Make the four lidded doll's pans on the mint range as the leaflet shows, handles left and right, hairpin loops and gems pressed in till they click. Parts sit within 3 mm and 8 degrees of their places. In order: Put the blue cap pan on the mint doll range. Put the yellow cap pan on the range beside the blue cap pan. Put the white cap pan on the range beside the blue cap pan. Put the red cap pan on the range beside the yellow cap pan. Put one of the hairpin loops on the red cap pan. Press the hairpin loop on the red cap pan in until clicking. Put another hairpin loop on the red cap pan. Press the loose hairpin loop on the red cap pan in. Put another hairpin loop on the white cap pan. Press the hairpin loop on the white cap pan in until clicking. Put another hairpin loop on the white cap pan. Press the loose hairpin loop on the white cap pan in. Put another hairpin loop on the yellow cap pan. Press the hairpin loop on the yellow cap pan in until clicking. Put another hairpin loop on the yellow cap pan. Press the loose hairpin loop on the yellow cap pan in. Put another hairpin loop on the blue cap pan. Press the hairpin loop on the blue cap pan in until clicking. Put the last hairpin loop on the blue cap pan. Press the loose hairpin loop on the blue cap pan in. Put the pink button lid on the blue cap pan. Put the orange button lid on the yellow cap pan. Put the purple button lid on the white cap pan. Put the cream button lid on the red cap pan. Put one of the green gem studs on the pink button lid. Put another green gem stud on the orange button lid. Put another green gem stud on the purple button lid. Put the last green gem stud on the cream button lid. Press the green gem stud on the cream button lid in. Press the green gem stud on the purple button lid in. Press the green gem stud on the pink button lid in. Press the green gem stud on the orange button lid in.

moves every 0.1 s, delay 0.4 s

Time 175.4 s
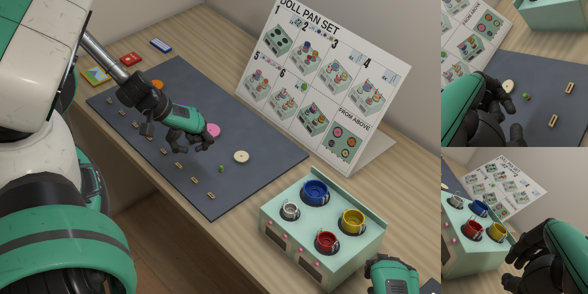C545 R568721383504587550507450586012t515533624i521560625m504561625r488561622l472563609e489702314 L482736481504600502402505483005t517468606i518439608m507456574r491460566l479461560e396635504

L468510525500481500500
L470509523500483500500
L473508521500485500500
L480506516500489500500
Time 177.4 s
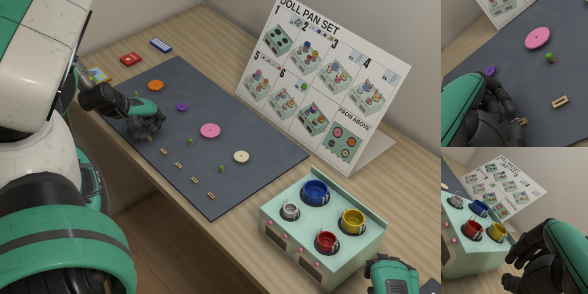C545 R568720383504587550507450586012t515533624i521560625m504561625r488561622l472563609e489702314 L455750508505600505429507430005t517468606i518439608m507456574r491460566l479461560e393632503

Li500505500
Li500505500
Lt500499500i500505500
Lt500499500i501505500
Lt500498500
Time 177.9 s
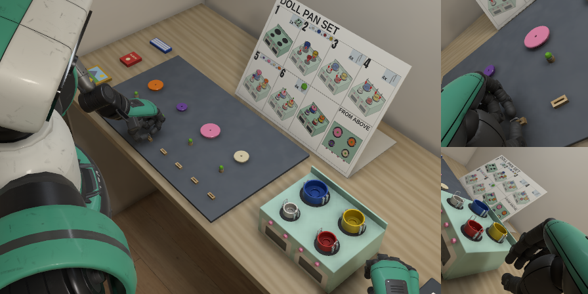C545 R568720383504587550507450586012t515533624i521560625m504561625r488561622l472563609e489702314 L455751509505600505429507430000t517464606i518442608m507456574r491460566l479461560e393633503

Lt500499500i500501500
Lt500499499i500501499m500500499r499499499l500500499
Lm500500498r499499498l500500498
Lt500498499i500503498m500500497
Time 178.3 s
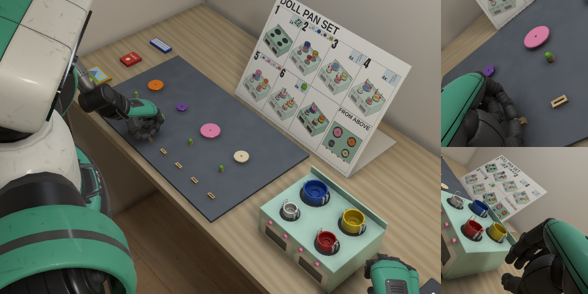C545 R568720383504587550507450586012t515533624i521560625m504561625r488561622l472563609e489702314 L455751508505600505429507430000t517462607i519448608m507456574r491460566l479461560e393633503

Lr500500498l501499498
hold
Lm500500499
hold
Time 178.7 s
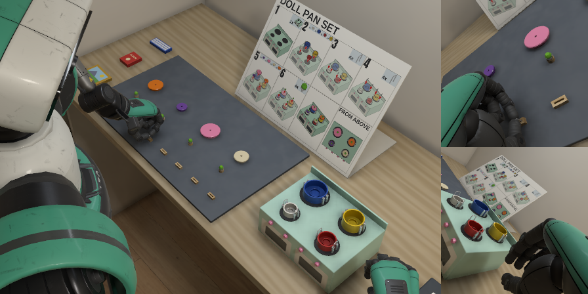C545 R568720383504587550507450586012t515533624i521560625m504561625r488561622l472563609e489702314 L455750508505600505429507430000t517462606i519448608m507456573r490460565l478461559e393633503

L500497500
L500493500
L501487499500502500500
L503479498500506500500
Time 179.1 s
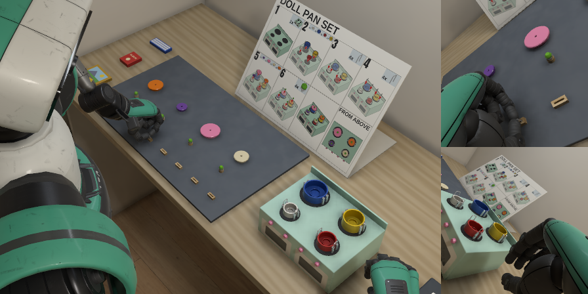C545 R568720383504587550507450586012t515533624i521560625m504561625r488561622l472563609e489702314 L455751508505600505429507430000t517462606i519449608m507456571r490459563l479460557e393633503

L512476492500510500500
L524478483500513500500
L534482476500515500500
L540485472500515500500
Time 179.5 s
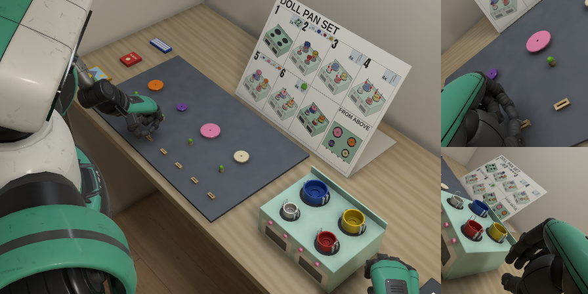C545 R568720383504587550507450586012t515533624i521560625m504561625r488561622l472563609e489702314 L455747508505600505427507432000t517462606i519449608m507456571r490459563l479460557e393630503

L543487469499515499500
L543487469499516499500
L543487469500516499500
L543487469500515499500
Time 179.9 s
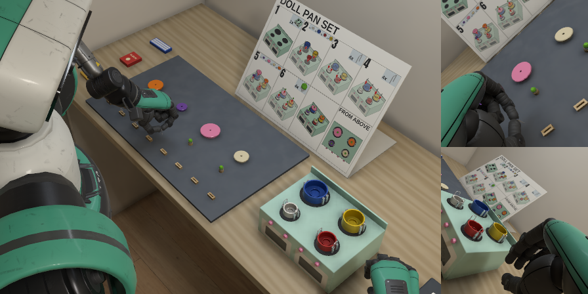C545 R568720383504587550507450586012t515533624i521560625m504561625r488561622l472563609e489702314 L467738500506600504415507447000t517462606i519449608m507456571r490460563l479460557e393624502

L543487470500515499500t501498499i500501500r500500499
L543487471500515499500
L543488470500515499500
L543488469500516499500
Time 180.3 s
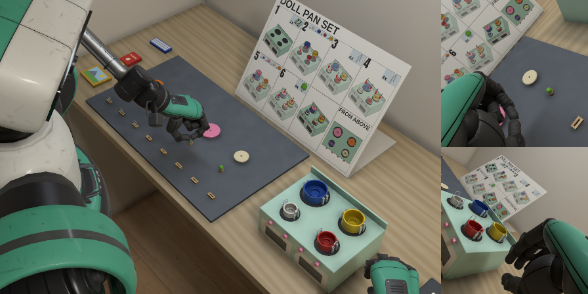C545 R568720383504587550507450586012t515533624i521560625m504561625r488561622l472563609e489702314 L487732485507600502405507471000t517462606i519449608m507456571r490459563l479460557e396638504

L543488469500516499500
L543488469500516499500
L543489468501516499500
L543490468501516499500
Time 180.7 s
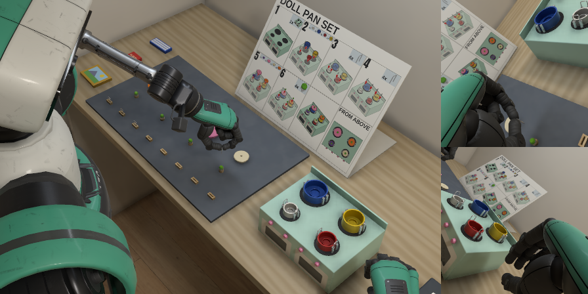C545 R568720383504587550507450586012t515533624i521560625m504561625r488561622l472563609e489702314 L506727471507600499400507493000t518462606i519449608m507456571r490460562l479460557e401663502

L543492468500515499500
L543495468500515499500
L544497468500515499500
L544499469500515499500
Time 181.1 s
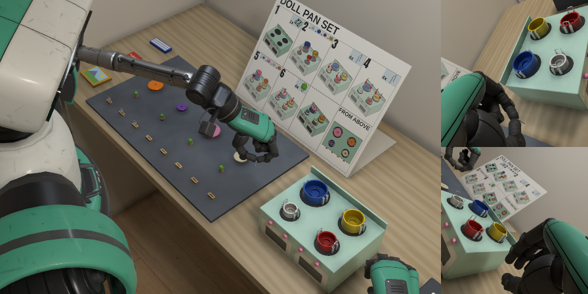C545 R568720383504587550507450586012t515533624i521560625m504561625r488561622l472563609e489702314 L522723459507600498401507514000t518462606i519449608m507456571r490460562l479460557e414676497

L543500469500515499500
L543500469500515499500
L543500469500514499500
L542500470500514499500
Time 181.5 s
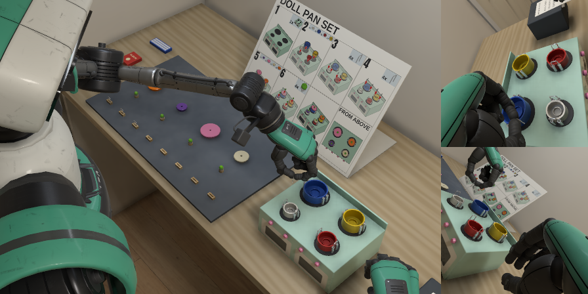C545 R568720383504587550507450586012t515533624i521560625m504561625r488561622l472563609e489702314 L541721445506600496407507537000t518462606i519449608m507456571r490460562l479460557e436684489

L537502473500513499500
L530504479500510499500
L520508487500506499500
L510512495500503499500
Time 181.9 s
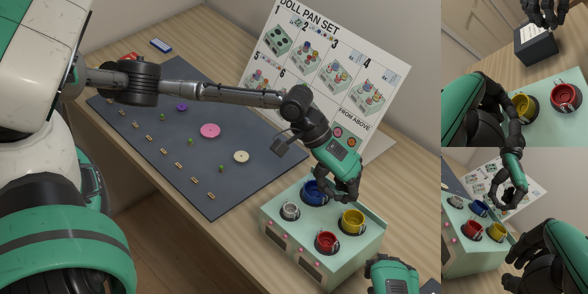C545 R568720383504587550507450586012t515533624i521560625m504561625r488561622l472563609e489702314 L562721430505600495420507559000t518462606i519449608m507456571r490460562l479460557e462681472

L503512500
L501506501
hold
hold
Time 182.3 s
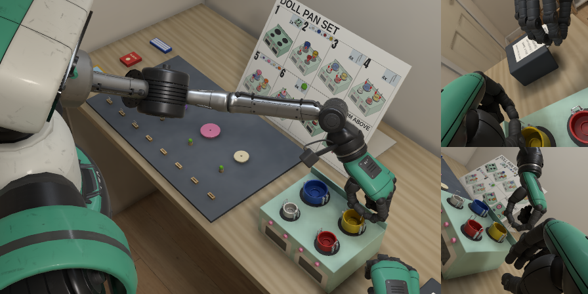C545 R568721383504587550507450586012t515533624i521560625m504561625r488561622l472563609e489702314 L572723423504600494427507568000t518462606i519449608m507456571r490460562l479460557e472677463

hold
L499500500499500500500
hold
L500500500498500500500
L500500500498500499500
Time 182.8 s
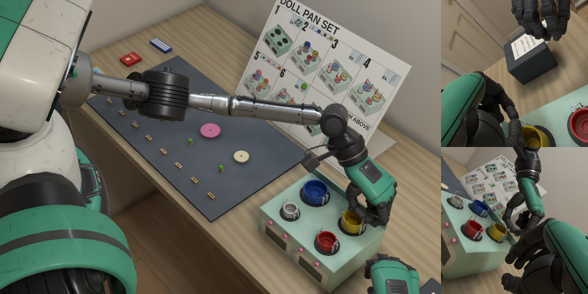C545 R568720383504587550507450586012t515533624i521560625m504561625r488561622l472563609e489702314 L572725423505600494427508568000t518462606i519449608m507456571r490460562l479460557e472678461

L500500500498501499500
L500500501498501499500
L500500501498500499500
L500501501498500499500
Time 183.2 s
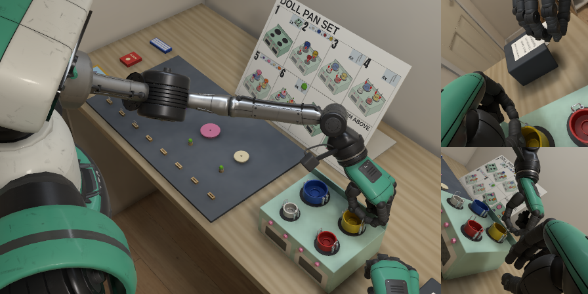C545 R568720383504587550507450586012t515533624i521560625m504561625r488561622l472563609e489702314 L572725423505599491427510568000t518462606i519449608m507456571r490460562l479460557e472678461

L500502500
L500504499
L499505499
L499504500
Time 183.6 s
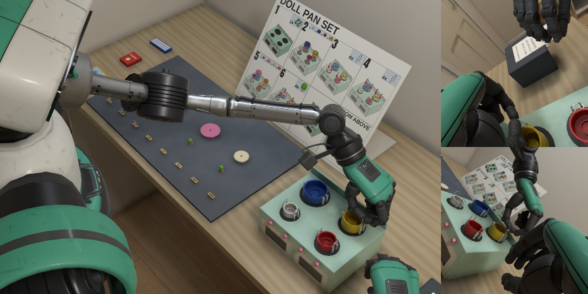C545 R568720383504587550507450586012t515533624i521560625m504561625r488561622l472563609e489702314 L572725423507599488428513568000t518462606i519449608m507456571r490460562l479460557e471679461

L500502500i500502498
L500501500
hold
hold
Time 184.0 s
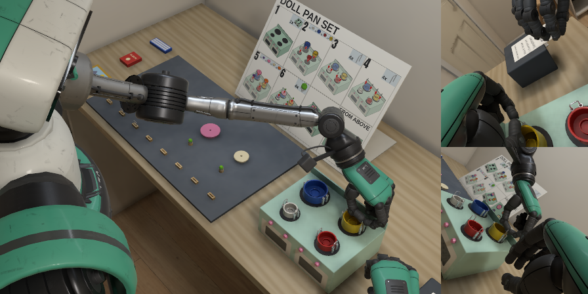C545 R568720383504587550507450586012t515533624i521560625m504561625r488561622l472563609e489702314 L572727423507599488428513569000t518462606i519449608m507456571r490460562l479460557e471679460

Lt500499500i500501500
Lt500500501i500500501
Lt500501500i500499500
Lt500502500i500498500
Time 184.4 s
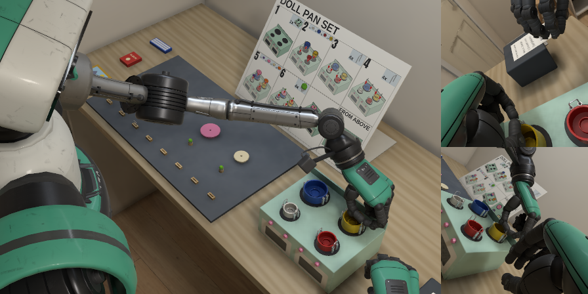C545 R568720383504587550507450586012t515533624i521560625m504561625r488561622l472563609e489702314 L572728423507599488428513568000t518462606i519449608m507456571r490460562l479460557e471680460

Lt500503499i500497499
hold
Lt500501500i499496500m500500501r500500501l500500501
Lt500498500m500500502r500500502l500500502
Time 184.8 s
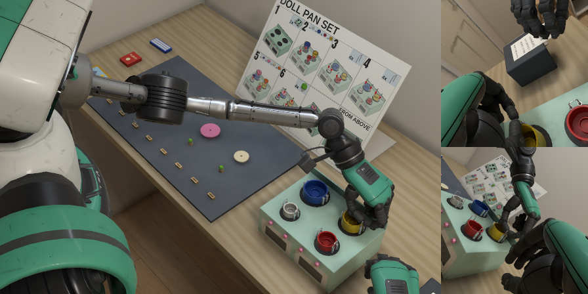C545 R568720383504587550507450586012t515533624i521560625m504561625r488561622l472563609e489702314 L572728423507599488428513568000t517463607i519448608m507456571r490460562l479460557e471680460

L499499500
L499499501m499500502r500500502
Lr500500502l500501501
L499500501m500500502
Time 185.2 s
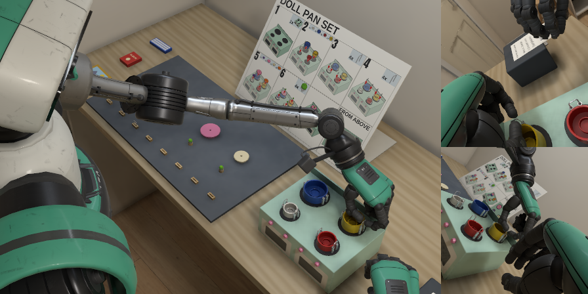C545 R568720383504587550507450586012t515533624i521560625m504561625r488561622l472563609e489702314 L572728423507599488428513568000t517465606i518444608m507456572r490460563l479460557e471680460

hold
L499499501
L499497501
L499494500
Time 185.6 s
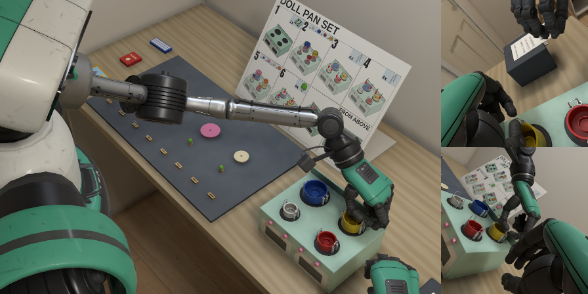C545 R568720383504587550507450586012t515533624i521560625m504561625r488561622l472563609e489702314 L572728423507599488428513569000t517463606i518443608m506456574r490460566l478461559e471680461

L500494500500501501500t500496501i501505500
L500496501501502501500
L500498501503502501500t500496500i501505499
L500499500503502501500t500500499i500501499
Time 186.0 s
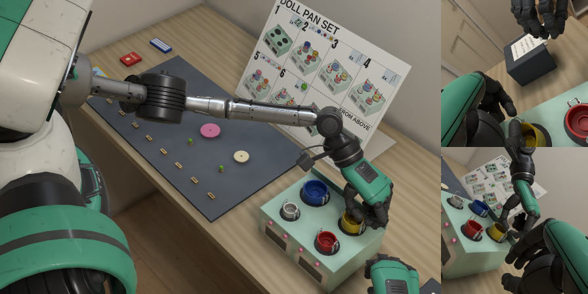C545 R568720383504587550507450586012t515533624i521560625m504561625r488561622l472563609e489702314 L571726423507599488428513568000t517463606i518443608m507456574r490460566l478461559e471680461

L500499500503503501500t500497498i500503498m500500499r500500499
L500499500503503501500t500498499m500500497r500500497l501500497
L500499500503503502500t501496498i501505498
L501499501503503502500t500498499i500502499m500500497r500500497
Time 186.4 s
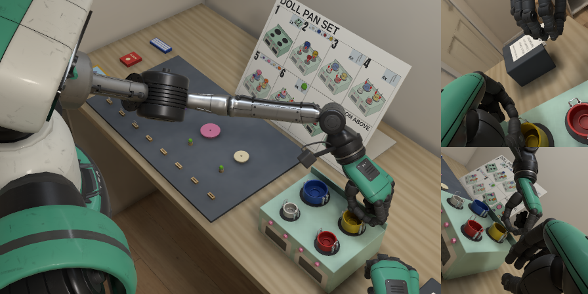C545 R568720383504587550507450586012t515533624i521560625m504561625r488561622l472563609e489702314 L571725424505599490430511571000t517460607i519447608m507456575r490460566l478461559e472678461

L501499501503502501500m500500497r500500497l500499498
L500500500503502501500m500500497r500499498
L500499500503503501500r500499498
L500499501503503501500t501498499
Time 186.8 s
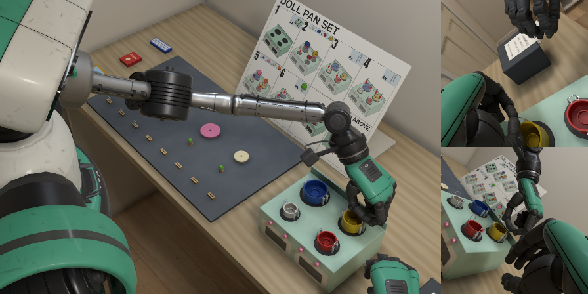C545 R568720383504587550507450586012t515533624i521560625m504561625r488561622l472563609e489702314 L571725424502600494433506574000t517459606i519448607m507456572r490460563l479461557e474676460

hold
hold
hold
hold
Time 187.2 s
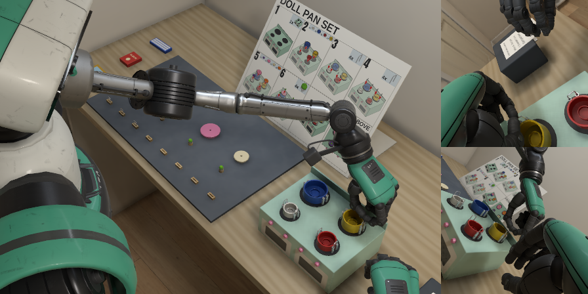C545 R568720383504587550507450586012t515533624i521560625m504561625r488561622l472563609e489702314 L572725424501600499436502577000t517459606i519448608m507456569r490459561l479460555e476674458

L500502499t500499499
L500505499
L501506500
L501505500
L500507501
L500509502
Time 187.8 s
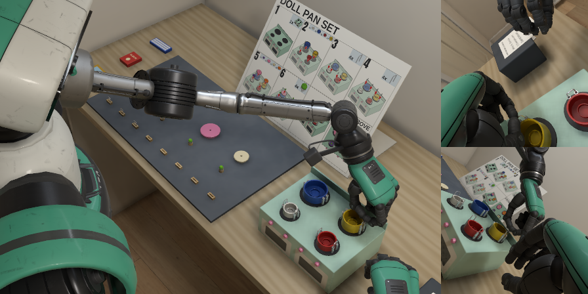C545 R568720383504587550507450586012t515533624i521560625m504561625r488561622l472563609e489702314 L572726424500600499436501577000t518460606i519448607m507456569r490459560l479460555e476674457

L499511502501500501500i500500501
L499512502
L499511502
hold
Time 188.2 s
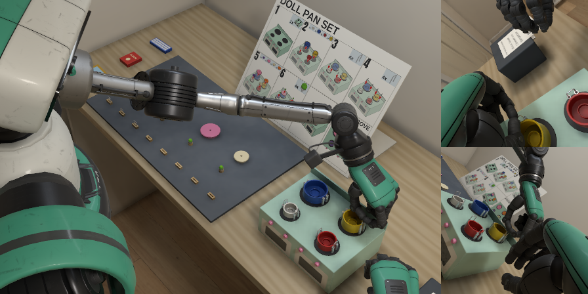C545 R568720383504587550507450586012t515533624i521560625m504561625r488561622l472563609e489702314 L572727424501600499436501577000t517460606i519449606m507456569r490459560l479460555e477674456

hold
hold
L498506502
L498501502t500499500
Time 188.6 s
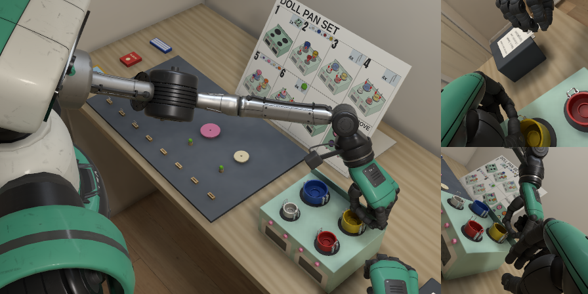C545 R568720383504587550507450586012t515533624i521560625m504561625r488561622l472563609e489702314 L572727424501600499437501577000t518460605i520449605m507456569r490459560l479460555e477673456

L499497501
L499493500
L499493500
hold
hold
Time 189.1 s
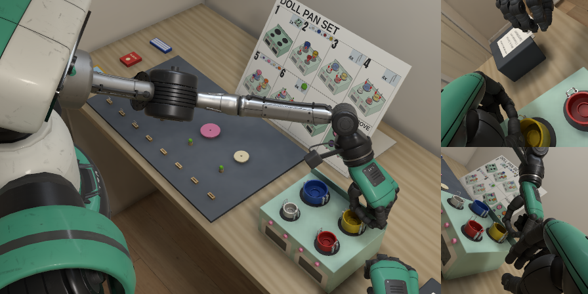C545 R568721383504587550507450586012t515533624i521560625m504561625r488561622l472563609e489702314 L572727424500600500436500577000t518460605i519448606m507456569r490459560l479460555e477674457

Lt500498500
L500499500
L498495501500498500500t500501500i500499500m500500501r500500501l500500501
L495491504500495499500t500505500i499494500m500501503r500500502l500501502
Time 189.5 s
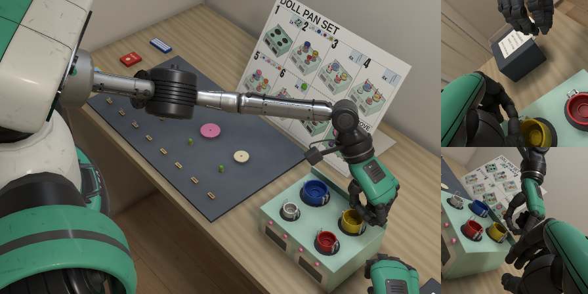C545 R568720383504587550507450586012t515533624i521560625m504561625r488561622l472563609e489702314 L572725424500600500436500577000t518460605i519448607m507456569r490459560l479460555e476673457

L485493511500493499500t500508502i499491501m500501504r500500504l500501504
L475497518499491500500t500506501
L465500525499488500500m499500502e462516540
L459500529499485500500t500501499m499499502r500500502
L455500531499485500500
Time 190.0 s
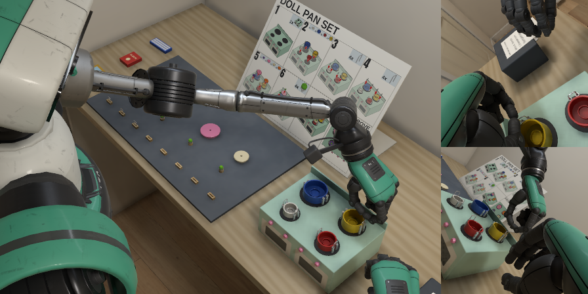C545 R568720383504587550507450586012t515533624i521560625m504561625r488561622l472563609e489702314 L571723425501600500434500575000t517461606i519446607m507456570r490459561l478460556e475674460

L456499531500485500500r500501501
L456500531500485500500
L456501532499485500500
L457502532499485500500
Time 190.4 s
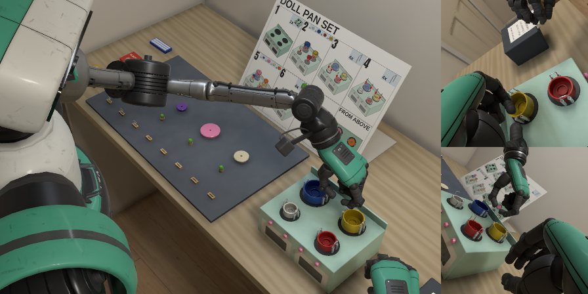C545 R568721383504587550507450586012t515533624i521560625m504561625r488561622l472563609e489702314 L557722435502600500421501562004t517467607i518439608m506457573r490459565l478461559e459681476

L457503532500484500500
L456506532500484500500
L456508532500485501500
L457510531500485501500
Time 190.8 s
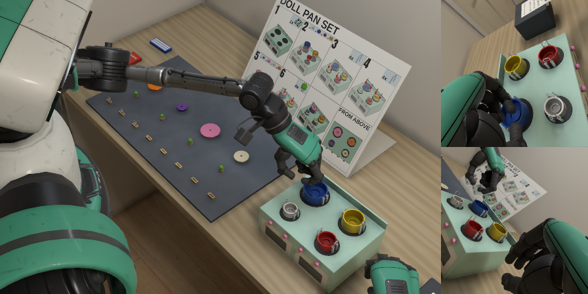C545 R568720383504587550507450586012t515533624i521560625m504561625r488561622l472563609e489702314 L535723450503600500408503540005t517467606i518438608m506456574r490460566l478461559e431682492

L458511531500484500500
L457511531500484500500
L457511531500485500500
L457512530499485500500
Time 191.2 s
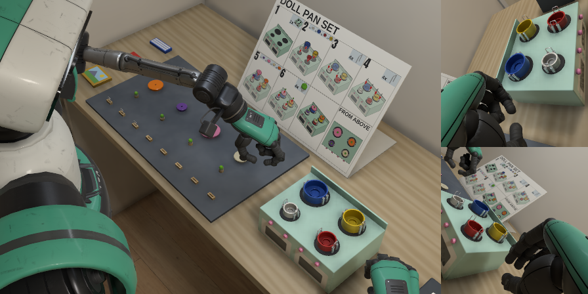C545 R568720383504587550507450586012t515533624i521560625m504561625r488561622l472563609e489702314 L519725462504600501402504520005t517467606i518438608m506456574r490460566l478461559e415675498

L457512529499485500500
Re499500500 L456511529500485501500e497443501
L456511529500485501500
L457511531499484500500
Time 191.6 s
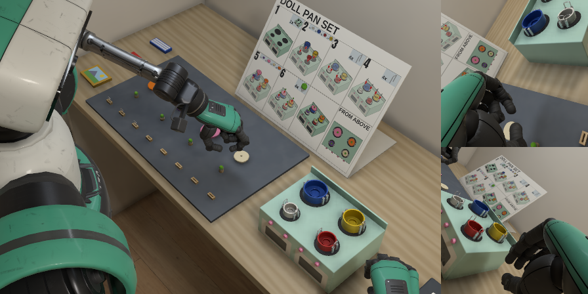C545 R568720383504587550507450586012t515533624i521560625m504561625r488561622l472563609e489702314 L500729476505600502400505497005t517467606i518438608m506456574r490460566l478461559e398656503

L456512530499484500500
L457511530500484500500
L457511530500484500500
L457512531500484500500
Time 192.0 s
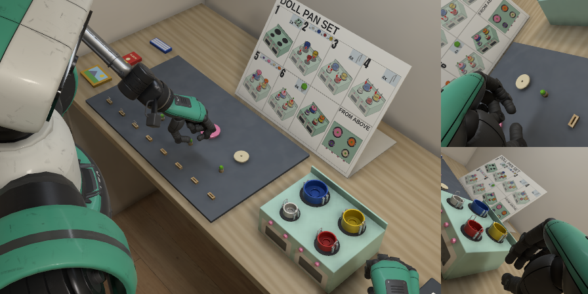C545 R568721383504587550507450586012t515533624i521560625m504561625r488561622l472563609e489702314 L482734489505600503403506475005t517467606i518438608m506456574r490460566l478461559e395632504

L457511531501484500500
L460511528500485500500
L464509525500487500500
L474507518500490500500
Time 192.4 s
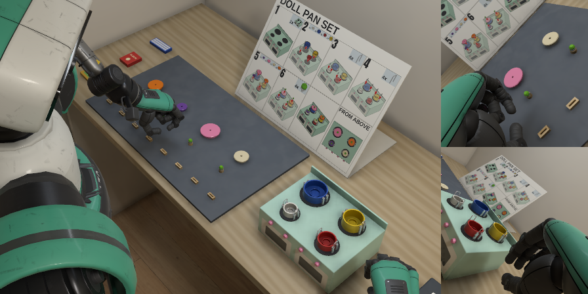C545 R568720383504587550507450586012t515533624i521560625m504561625r488561622l472563609e489702314 L463739502505600503412506452005t517467606i518438608m506456574r490460566l478461559e392624501

L484504511500494500500
L492502505
hold
hold
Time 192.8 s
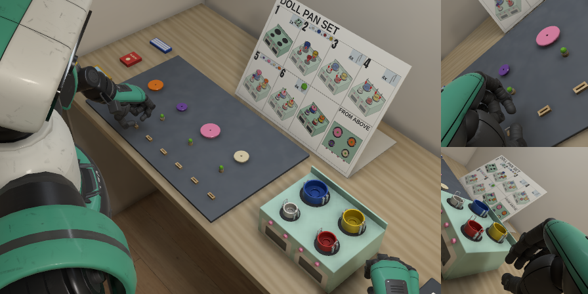C545 R568720383504587550507450586012t515533624i521560625m504561625r488561622l472563609e489702314 L446743514506600505425507435005t517467606i518438608m506456574r490460566l478461559e388622499

hold
L503502502
L505504505500499500500
L507508507
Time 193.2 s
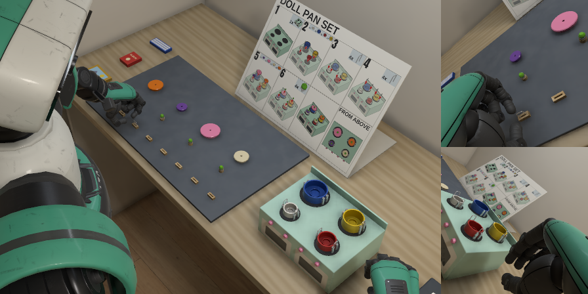C545 R568720383504587550507450586012t515533624i521560625m504561625r488561622l472563609e489702314 L442745517506600505428507431005t517467606i518438608m506456574r490460566l478461559e387622499

L507511508
L505511505
L502508502
L501504500
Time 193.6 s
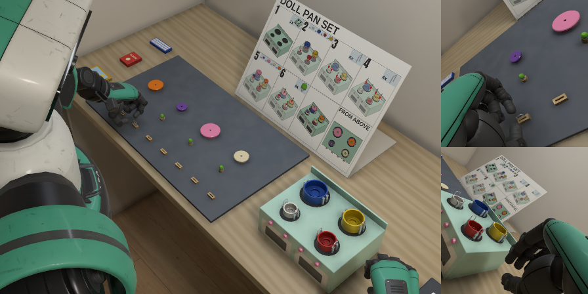C545 R568720383504587550507450586012t515533624i521560625m504561625r488561622l472563609e489702314 L443746519505600505429507430005t517467606i518438608m506456574r490460566l478461559e388623500

L500501500
hold
Lt500498500i500504499
Lt500495500i500506499
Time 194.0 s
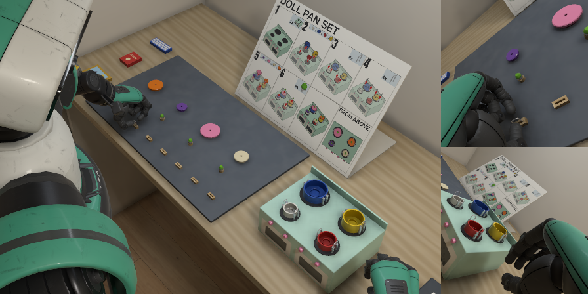C545 R568720383504587550507450586012t515533624i521560625m504561625r488561622l472563609e489702314 L445750521505600505429507430005t517467606i518438608m506456574r490460566l478461559e389628501

hold
Li500505500
Li500505500
hold
Lt500498500i500504499
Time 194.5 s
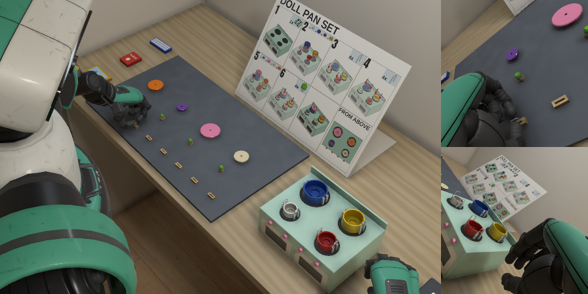C545 R568720383504587550507450586012t515533624i521560625m504561625r488561622l472563609e489702314 L445750521505600505429507430000t517464606i518442608m506456574r490460566l478461559e389628501

Lt500497500
Lt500496500i500502500
Lt500500499i500502499m500500499r500500499
Lm500500498r500500498l501500499
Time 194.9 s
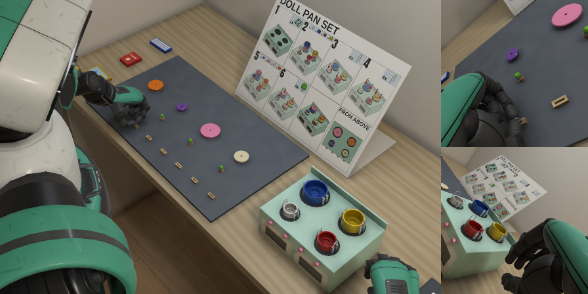C545 R568720383504587550507450586012t515533624i521560625m504561625r488561622l472563609e489702314 L445750520505600505429507430000t517462606i519447608m506456574r490460566l478461559e389628501

Lm500500497l501500498
Lt501499499r500499498
hold
Ll500499499
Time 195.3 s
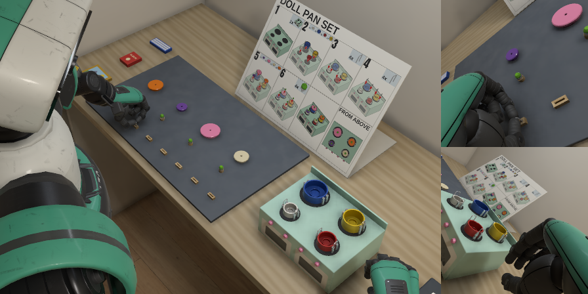C545 R568720383504587550507450586012t515533624i521560625m504561625r488561622l472563609e489702314 L445750520505600505429507430000t517462606i519448608m506456573r490460565l479461559e389628501

Lt500498500m500500499r500500499
hold
hold
Le494502498
